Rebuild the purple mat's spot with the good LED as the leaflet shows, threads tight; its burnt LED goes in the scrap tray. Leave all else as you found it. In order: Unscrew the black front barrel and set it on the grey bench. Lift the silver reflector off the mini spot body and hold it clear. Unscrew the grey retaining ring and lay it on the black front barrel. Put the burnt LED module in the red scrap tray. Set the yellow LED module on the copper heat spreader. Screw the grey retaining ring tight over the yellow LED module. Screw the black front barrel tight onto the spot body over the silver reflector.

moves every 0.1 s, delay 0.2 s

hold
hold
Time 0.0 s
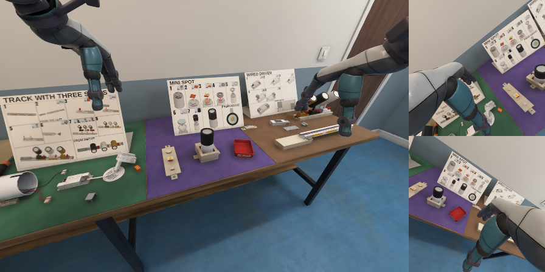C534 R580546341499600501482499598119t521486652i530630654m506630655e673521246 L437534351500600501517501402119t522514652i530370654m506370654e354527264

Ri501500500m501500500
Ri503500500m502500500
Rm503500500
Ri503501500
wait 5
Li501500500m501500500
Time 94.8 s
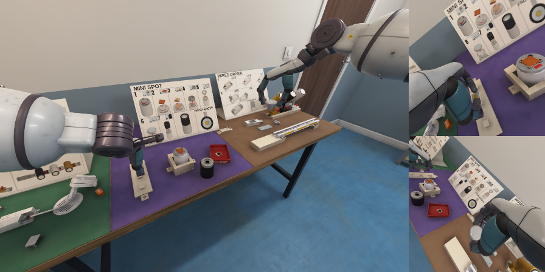C534 R573558401500600501419500558041t522527653i533589654m509589654e650516291 L444602350500600501546501411007t524463634i526424635m509446583e361512269

L542472518500498500500e536481530
L549486522500497500500e543486537
L548497521e544492537
L543502519500498500500e540496532
L532505514
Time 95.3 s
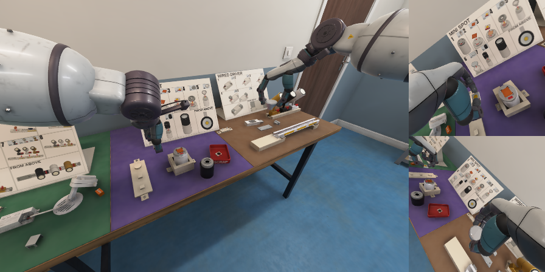C534 R573558401500600501419500558041t522527653i533589654m509589654e650516291 L462584358500600500549500413008t524463634i526424635m509445582e376500281

L520508508501499500500
L510507505
L505505502
L502503501
hold
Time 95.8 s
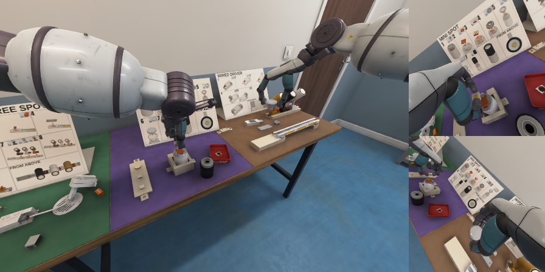C534 R573558401500600501419500558041t522527653i533589654m509589654e650516291 L477587365500600500551500414008t524463634i526424635m509445582e390500293

hold
L500500500
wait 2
L500501500500499500500
L501503500
L501505500500499500500
L501506500
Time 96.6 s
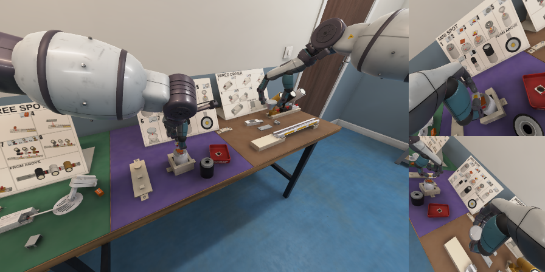C534 R573558401500600501419500558041t522527653i533589654m509589654e650516291 L478588365500600501551500414008t524463634i526424635m509445582e391501293

Rt500510498m500494498 L501506499
L501506499500499500500
L501505499
L501506500
L500506500
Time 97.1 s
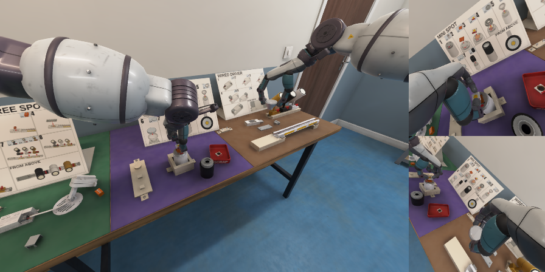C534 R573558401500600501419500558041t522527653i533588654m509588654e650516291 L478590365500600501553501415008t524463634i526424635m509445582e392503294

L500506500
L500505500e500499500
L500504500
L500502500
L500502500
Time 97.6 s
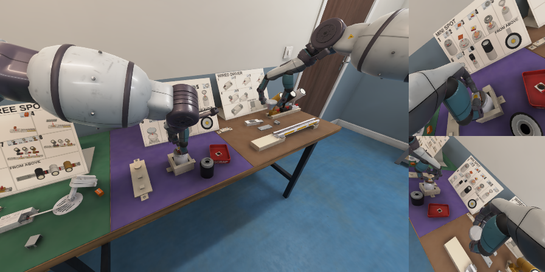C534 R573558401500600500419500558041t522527653i533588654m509588654e650516291 L479594365500600501553500415008t524463634i526424635m509445582e392504295

L500502500
hold
L500501500
L500501500
L500502500
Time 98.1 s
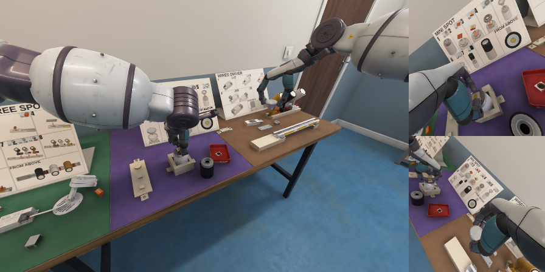C534 R573558401500600501419500558041t522527653i533588654m509588654e650516291 L479594365500600501553500415008t524463634i526424635m509445582e392504296

hold
L500500500
hold
hold
hold
hold
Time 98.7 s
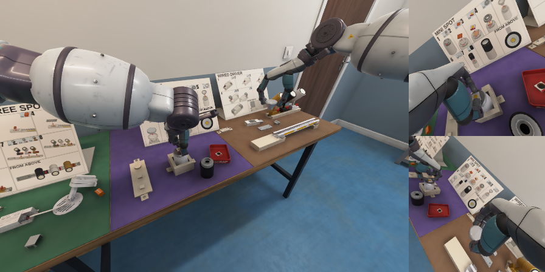C534 R573558401500600501419500558041t522527653i533588654m509588654e650516291 L479595365500600501553500415008t524463634i526424635m509445582e392504296

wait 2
L500500500499500500500
L499501500
L499501501
hold
L499500500
L499500499
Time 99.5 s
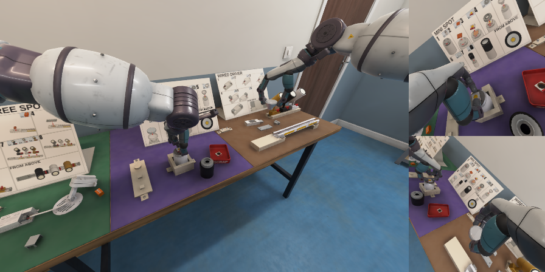C534 R573558401500600501419500558041t522527653i533588654m509588654e650516291 L478595365500600500553500415008t524463634i527425635m509445582e392505296

L500500498
L501501498
L502501499
L502500500
L502500501
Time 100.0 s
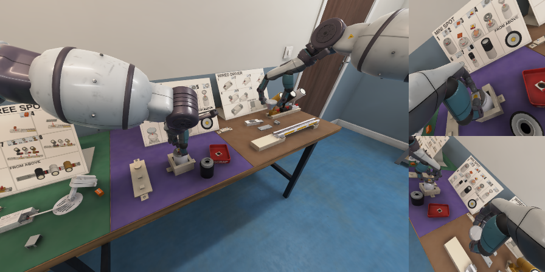C534 R573558401500600501419500558041t522527653i533588654m509588654e650516291 L478595364500600500553500415007t524463634i526424636m509445582e392505295

L501501502
Lt501497499
L500501502
L499501502m500499499
hold
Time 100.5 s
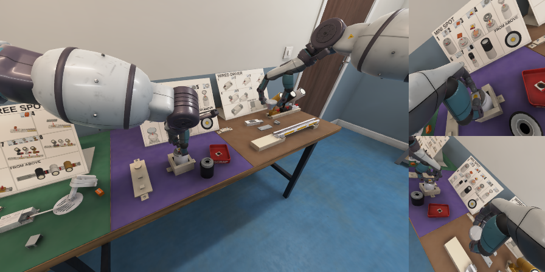C534 R573558401500600501419500558041t522527653i533588654m509588654e650516291 L479595365500600500553500415007t524463633i526424636m509445582e392505296

L499500500
L500501499
Li500503499
L501500500t500498499i500502499m500501502
Lm500501503
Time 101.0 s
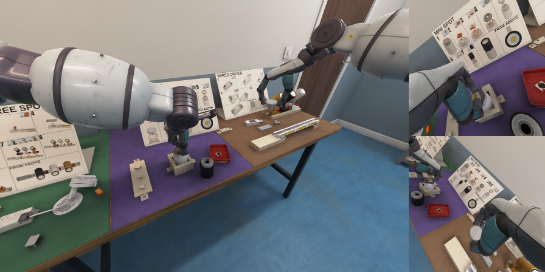C534 R573558401500600501419500558041t522527653i533588654m509588654e650516291 L478595365500600500553500415008t525463634i526424636m509444581e392505296

hold
Lm500500502
hold
Lm500500501
Lt500499500i500501500
Lt500501500i500499500m500500499
Lm500500499
hold
L500498500t500502500i500498500
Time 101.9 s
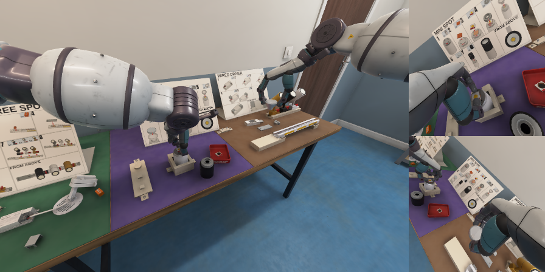C534 R573558401500600501419500558041t522527653i533588654m509588654e650516291 L478595365500600500553500415008t525463634i526424636m509445584e392505296

L500495500t500504500i499494500m500500505
L500490500i499494500m500500507
L500484500t500502500m500500507
L500481500m500500505
L500482500e500488495
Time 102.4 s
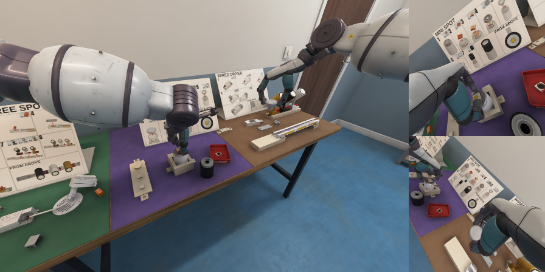C534 R573558401500600501419500558041t522527653i533588654m509588654e650516291 L479593365500600500553500415014t525467633i526419636m509446588e392504295

L500487500
L500492500
L500497500
hold
L500500500
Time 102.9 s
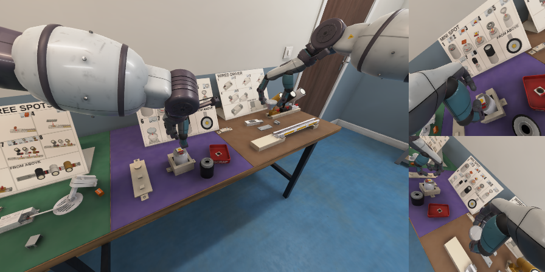C534 R573558401500600501419500558041t522527653i533588654m509588654e650516291 L479585365500600500553500415015t524467633i526417636m509446592e392500293

hold
hold
L501500500500499500500
L507500497500495500500i500499500
L516500493500489500500
L527500489500481500500
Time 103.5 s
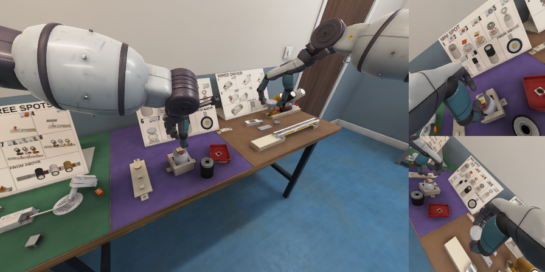C534 R573558401500600501419500558041t522527653i533588654m509588654e650516291 L479585365500600500554500416015t524467633i525417636m509446593e392500293

L534501486500475501500e549496524
L538502484500473501500e554496524
L538502484500475501500e551499521
L533505486499480501500e545504518
L526508489499486501500
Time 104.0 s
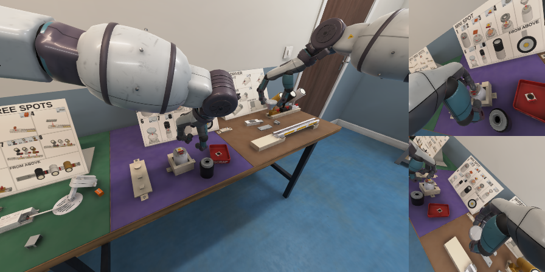C534 R573558401500600500419500558041t522527653i533588654m509588654e650516291 L496586357501600501584500445016t524467633i525416636m509446593e415499305

L517509492499492500500
L511508495
L505505498500499500500
L502503499
L501501500
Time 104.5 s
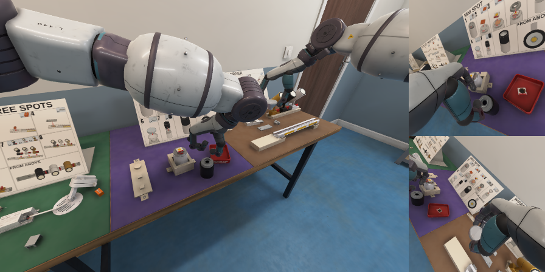C534 R573558401500600500419500558041t522527653i533588654m509588654e650516291 L505589353500600500591500458016t524467633i525416636m509446593e425502309

L501501500
hold
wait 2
L500501500
L501503499
L501505499
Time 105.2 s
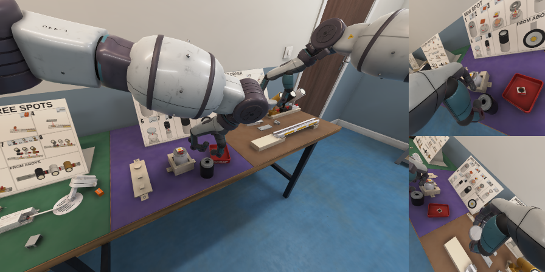C534 R573558401500600501419500558041t522527653i533588654m509588654e650516291 L505590353500600500591500458016t524467633i525416636m509446593e426502309

L501506499
L501506500
L500506500
L500506500
L500506499
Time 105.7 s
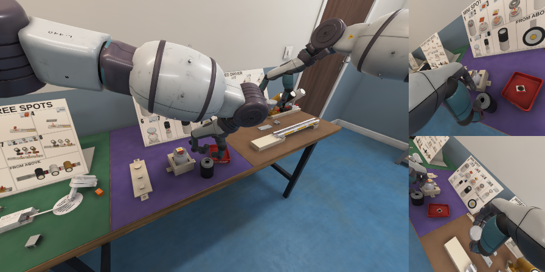C534 R573558401500600501419500558041t522527653i533588654m509588654e650516291 L505592353500600500591500458016t524467633i525416636m509446593e426503310

L500505500
L500505500
L500505500
L500506500e501499500
L500506500e501499500
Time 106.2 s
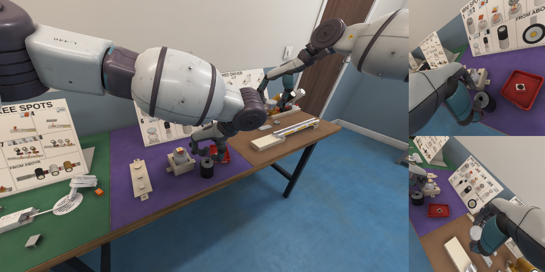C534 R573558401500600501419500558041t522527653i533588654m509588654e650516291 L505596353500600500591500458016t524467633i525416636m509446593e426506311

L501505500
L500505500
L500506500
L500505500
L500504500
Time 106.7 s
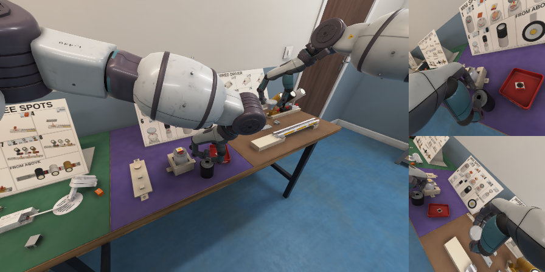C534 R573558401500600501419500558041t522527653i533588654m509588654e650516291 L505598353500600500591500458016t524467633i525416636m509446593e427506311

L500503500
hold
L500502500
hold
hold
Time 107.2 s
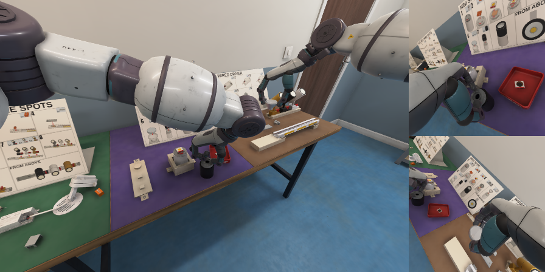C534 R573558401500600501419500558041t522527653i533588654m509588654e650516291 L505600353500600500591500458016t524467633i525416636m509446593e427507311

L500501500
L500502500
L500500500
Rt499510499i499494499m500496499
hold
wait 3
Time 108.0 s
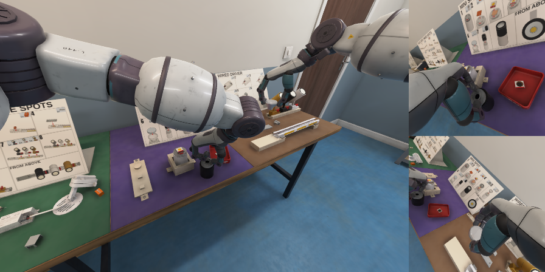C534 R573558401500600501419500558041t520526653i533588654m509588654e650516291 L505600353500600500591500458016t524467633i526416636m509446593e427507312

Li500501500
Lt500496500i501504500
Lt500495500i501505500
Rt501511498 Li501505500
Li500505500
Lt500503499i500501499
Lt500501499i500502499m500500499
Lt500499498i500502498m500500496
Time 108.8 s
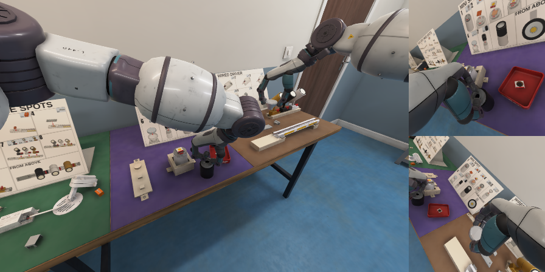C534 R573558401500600501419500558041t520527653i533588654m509588654e650516291 L505600353500600500591500458009t524463634i526422636m509446593e427507312

Lt500496499i500504499
Lt500497499m500500496
Lt500496499m500500496
L500499500t500495498i501505498m500500496
Rt502511498m500495499 L500497500m500500496
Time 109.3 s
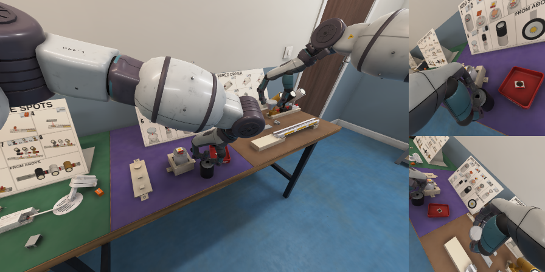C534 R573558401500600501419500558041t520527653i533588654m509588654e650516291 L505600353500600500591500458010t524464633i526423635m509446588e427507312

L500494500m500500496
L500492500t501496499m500500496
L498485500500499500500t501497499i501503499m500499497
L496475501500498500500t500498499i500503499m500499500
L488470505500492500500m500500502
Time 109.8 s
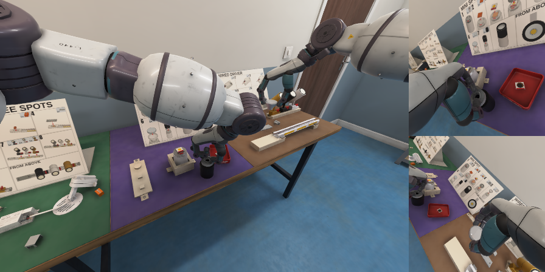C534 R573558401500600501419500558041t521527653i533588654m509588654e650516291 L505596353500600500591500458010t524464633i527423635m509445581e427506311

L476472510500484500500m500501503e489486492
L464482514500478500500
L458492517499474500500t501497499m500500501e485496494
L458501516499474501500i501504499m500499500e491492494
L464503515500477501500t501496499m500499498e495492495
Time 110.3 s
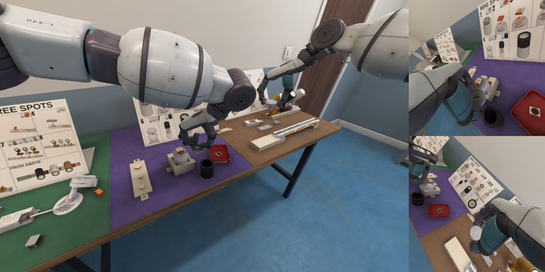C534 R573558401500600501419500558041t521527653i533588654m509588654e650516291 L494585357501600500598499481009t524464633i526423635m509446584e422501308

L475505510500484501500i501505498m500499497e495499498
L484507506500490501500t500495498m500500497
L492507503500495501500m500500497
L496506501
L499503501500499500500
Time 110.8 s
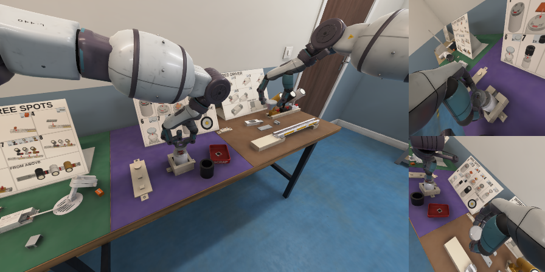C534 R573558401500600501419500558041t521527653i533588654m509588654e650516291 L480588363500600500599500513010t524464634i526423636m509445581e418500306

hold
L500500500t500497499i500503499m500500501
Li500502499m500500503
Lm500501504
hold
Lm500500502
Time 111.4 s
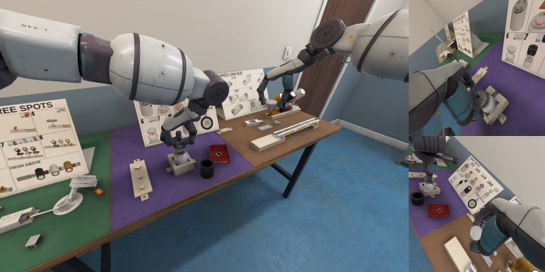C534 R573558401500600501419500558041t521527653i533588654m509588654e650516291 L479589363500600500599500514010t524464634i526423636m509445580e418501307

hold
hold
L499501500
L499504501
L499506501
L500506501
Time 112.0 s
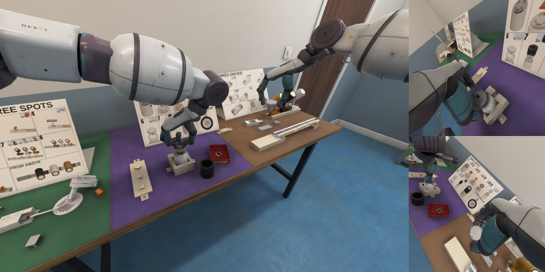C534 R573558401500600501419500558041t521527653i533588654m509588654e650516291 L479589363500600500599500514010t524464633i526423636m509445584e417501307

L500504500
L500503500
L499503500
hold
L500502500
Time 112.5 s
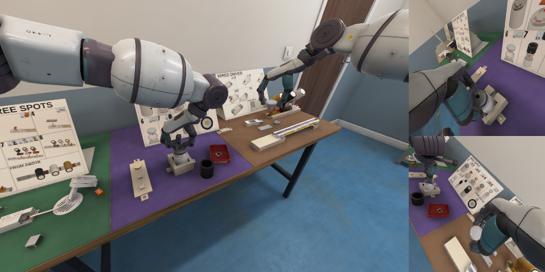C534 R573558401500600501419500558041t521527653i533588654m509588654e650516291 L479592364500600500599500514010t524464633i526423636m509445584e417503307

hold
L500502500
L500502500
L500500500t501497499i500504499m500500501
hold
hold
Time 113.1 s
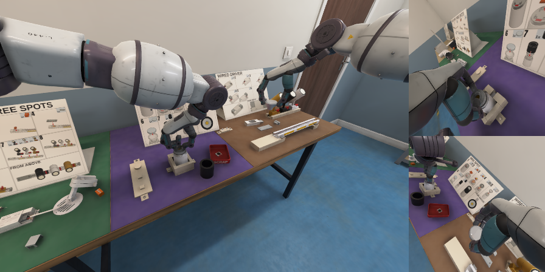C534 R573558401500600501419500558041t521527653i533588654m509588654e650516291 L478593364500600500599500514010t524464633i526423636m509445584e417504307

Lt501496499m500500499
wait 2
L500500500500506500500t501497499
L500500500500513500500
L499500500500522500500t501496498i501504498
L499501501500530500500e484492491
L499501502500542500500m500500499e474488485
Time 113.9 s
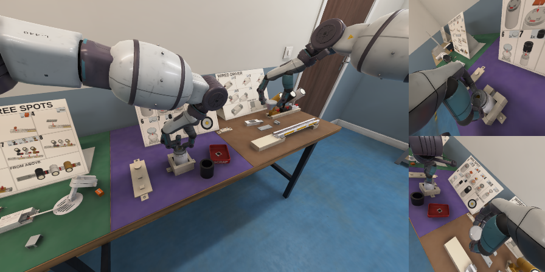C534 R573558401500600501419500558041t521527653i533588654m509588654e650516291 L478592364500600500600500506010t525464634i526423636m509445584e416503307

L499501502500550499500i501505498m500500498
L499501502500554499500t500495498m500500497e456494476
L499501502501555499500t500494498i501506497e451497472
L500501502501556499500t500493498i501507497m500499498e449502470
L500501502500555498500m500499498
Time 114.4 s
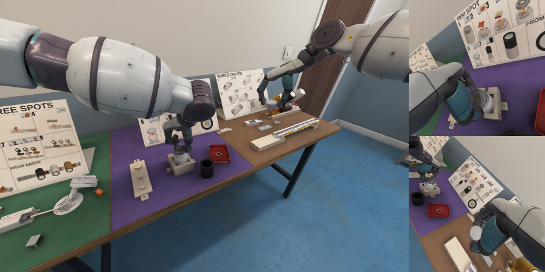C534 R573558402500600501419500558041t521527653i533588654m509588654e650516291 L478592365499600499576500435010t525464633i526423636m509445582e402499299

L501501502500552498500e452514471
L501501502500548498500
L501501501500543498500e474504479
L501501502500537497500e482501484
L502501501500533498500
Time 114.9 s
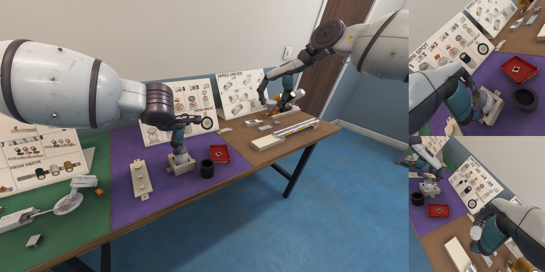C534 R573558402500600501419500558041t521527653i533588654m509588654e650516291 L479592365498600500492499400010t524464633i526423636m509444579e380502286

L502502501500531498500
L501502502499530498500
L501502502499529498500e487533501
L502502501499529499500e486548504
Re500500500 L502502500499530499500e489560508
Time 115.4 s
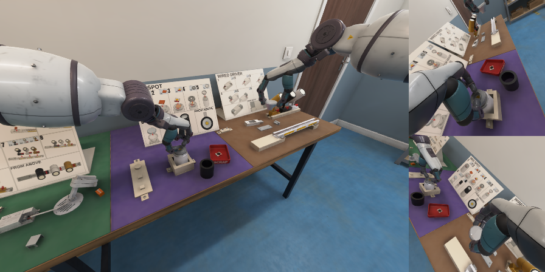C534 R573558402500600501419500558041t521527653i533588654m509588654e650516291 L479592366499600501432500427010t524464633i526423636m509444579e372510281

L501502500499532499500
L501502500498534499500
L502502500498537499500
L503501499498542499500
L503501499499546500500e531523529
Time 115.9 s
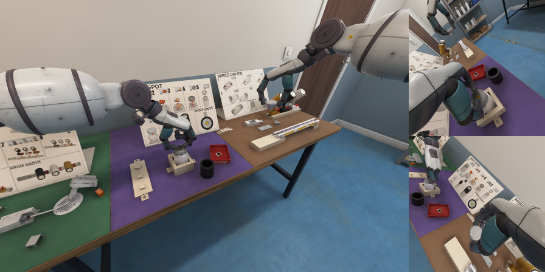C534 R573558402500600501419500558041t521527653i533588654m509588654e650516291 L479592366499600501405500469010t525464634i526423636m509444579e370529285

L503501499498551500500e540515533
L503501498498554500500
L503501498498555501500e551503534
L502501498499556501500e553491532
L502501498499556502500
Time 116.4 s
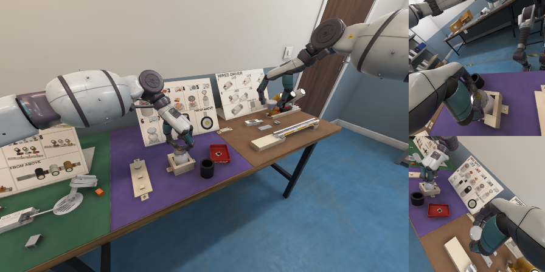C534 R573558401500600501419500558041t521527653i533588654m509588654e650516291 L480592365501600502414500551010t525464634i526423636m509444579e385540298

L501501498499556502500e549478523
L501500498499555502500e547454517
L500500498499555503500e545443511
L499500499500555503500e535461507
L498500499500553502500e521479504
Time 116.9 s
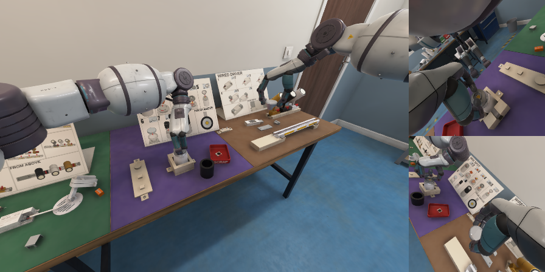C534 R573558401500600500419500558041t521527653i533588654m509588654e650516291 L480593364503600501496499600010t525464634i526423635m509444579e409530310

L499500499500536502500
L499500500500515502500
Lt499494497
Lt499495498i501506498
Lt499497498i500504498
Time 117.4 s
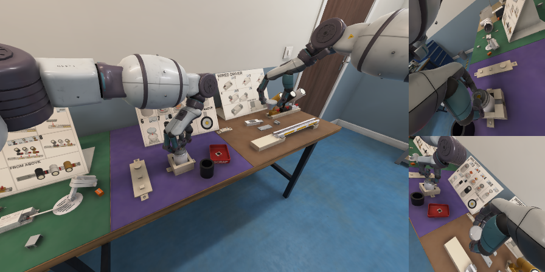C534 R573558401500600501419500558041t521527653i533588654m509588654e650516291 L479593363500600500563500578010t525464634i526423636m509444579e418519312

L500500501500500500500t500499499i500501499
Lt500501500i500499500
hold
Lt500502500i500499500
Li500499500
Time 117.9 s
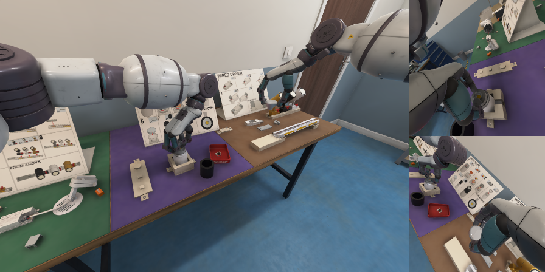C534 R573558401500600501419500558041t521527653i533588654m509588654e650516291 L479593364500600500562500578010t525464633i526423635m509444579e418519312

Lt500503500i499497500
Li499495500m500501503
Lt500501500m500501507
Lm500500507
Lm500500508
Lt499499500m500500507
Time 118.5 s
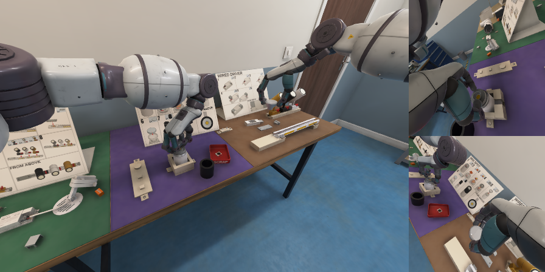C534 R573558401500600501419500558041t521527653i533588654m509588654e650516291 L479593364500600500562500578015t525467634i526417636m509445584e418519312

L500499500m500501506
L500497500
L500494500
L500490500e500492498
L500486500e503486498
